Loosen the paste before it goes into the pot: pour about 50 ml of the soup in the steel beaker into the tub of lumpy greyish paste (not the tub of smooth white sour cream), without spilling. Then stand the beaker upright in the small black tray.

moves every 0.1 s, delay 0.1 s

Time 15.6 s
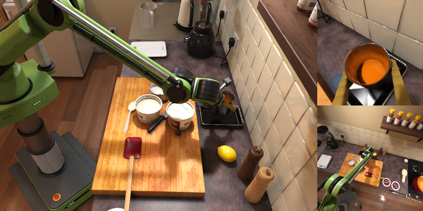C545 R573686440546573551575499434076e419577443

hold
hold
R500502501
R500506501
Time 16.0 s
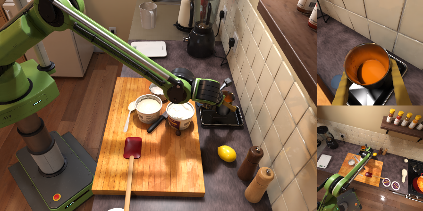C545 R574686440546573551575499434076e419577443

R500512501501500500500
R499515501
R499516500
R499514500
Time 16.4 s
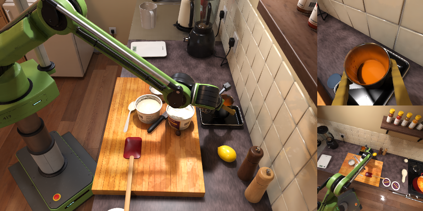C545 R574692440546572552575500434076e421580443

R499511500
R500508501
R500505501
R499502501
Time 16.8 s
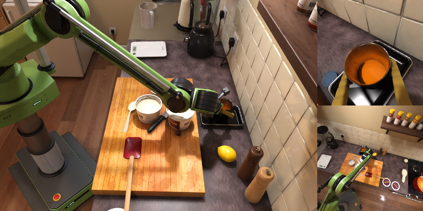C545 R574697440546572552575500434076e423583442

hold
R500500501
R500500501500500500490
hold
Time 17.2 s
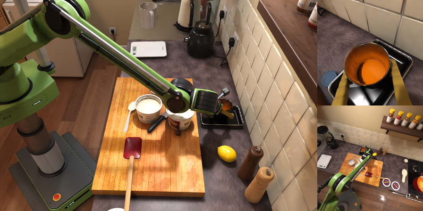C545 R574698440546572552575499434076e423583442

hold
hold
hold
R499499501
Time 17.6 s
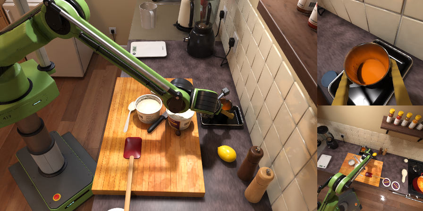C545 R574698440546572552575499434076e423583442

hold
hold
hold
R499498501
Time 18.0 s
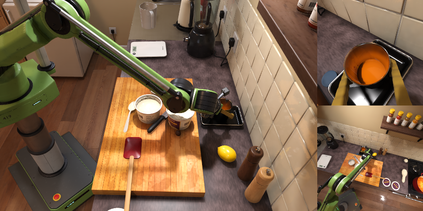C545 R573698440546572551575499434076e423583442

hold
hold
R499499500
R499499500500500500520
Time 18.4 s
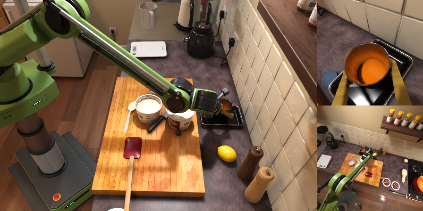C545 R573698440546572552575500434076e423583442

hold
hold
hold
hold
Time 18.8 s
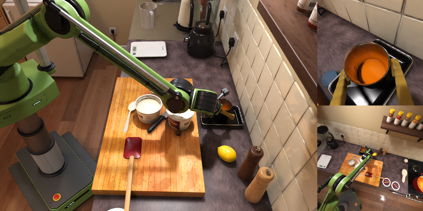C545 R573698440546572552575500434092e423583442

hold
R500498501
R499495500
R498490498
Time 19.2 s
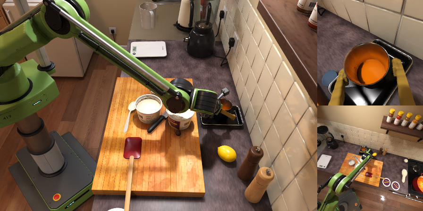C545 R573698440546572552575500434096e423583442

R495481495
R492472492
R488464488
R485460484
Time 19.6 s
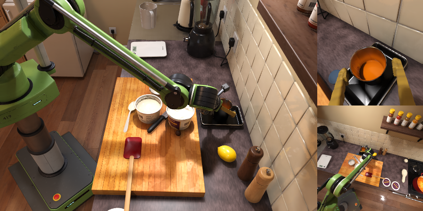C545 R571689437546572552575500434096e420579442

R483459482
R482460482
R483466483
R486473485
